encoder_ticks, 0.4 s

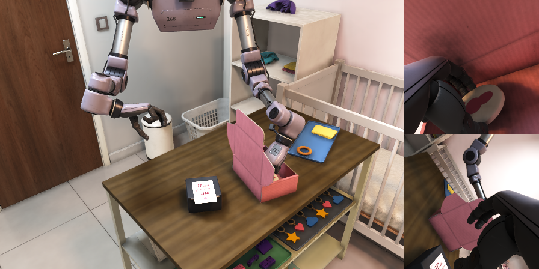R joints 21 16 94 84 -104 -97, 487 -162 1074, 23 52 -83, -46 81 38, 60, tips 15 9 125, 24 85 126, 5 84 125, -11 40 66, -27 38 60. L joints 19 8 66 41 -68 -66, 525 249 854, -1 0 -100, -58 82 0, 53, tips 15 -11 124, 23 -79 125, 5 -79 125, -12 -43 56, -28 -39 51. Torso joints 629. Base. Camera 1501 -103 1656, -85 9 -52, 12 99 -3
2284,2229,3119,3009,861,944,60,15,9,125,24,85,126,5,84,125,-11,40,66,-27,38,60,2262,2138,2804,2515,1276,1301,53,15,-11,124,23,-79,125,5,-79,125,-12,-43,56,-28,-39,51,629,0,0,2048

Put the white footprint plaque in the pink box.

2284,2229,3119,3009,861,944,61,15,9,125,24,85,126,5,85,125,-11,40,66,-27,38,60,2292,2133,2684,2537,1347,1232,38,16,-27,122,22,-70,124,5,-71,124,-12,-43,56,-27,-39,52,629,0,0,2048
